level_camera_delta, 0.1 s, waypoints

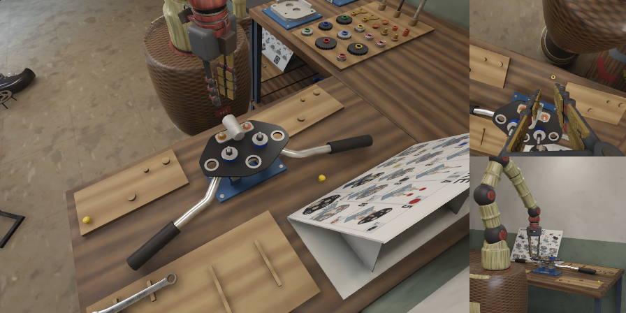R -61 409 478, -1 100 0, 64 1 76, 30. Camera 1422, -6 82 57, 100 7 0

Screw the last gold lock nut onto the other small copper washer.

R501524525500535500500
